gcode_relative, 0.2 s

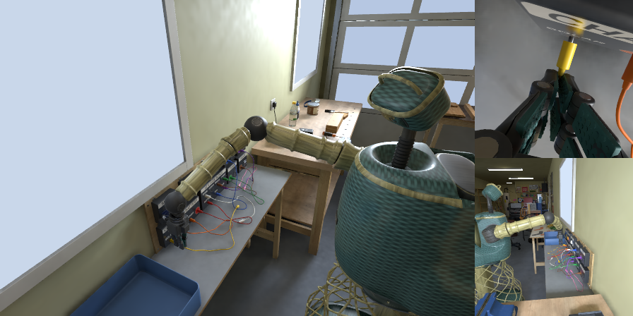R 829 127 63, 5 -1 -100, -23 -97 -1, 4. Base. Camera 324 844 942, 27 -84 -48, -96 -29 -2

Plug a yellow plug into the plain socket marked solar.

G91 G1 X3.5 Y-0.7 Z-0.2 A-0.1 B0.1 C0.0 S0.0
